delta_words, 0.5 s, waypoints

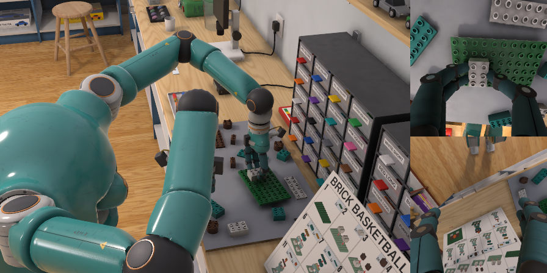R -16 679 730, 0 100 1, 18 -1 98, 126, tips 0 -75 146, 12 74 147, -12 74 147. L 145 903 1134, 2 100 -1, 32 -1 -95, 25, tips 0 21 144, 12 -22 146, -12 -21 146. Base. Camera 955, 0 57 82, 100 1 0

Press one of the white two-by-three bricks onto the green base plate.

R right 0 L left 25 down 7 near 6 tipaway 0 close 15t500473488i500522492m500522492
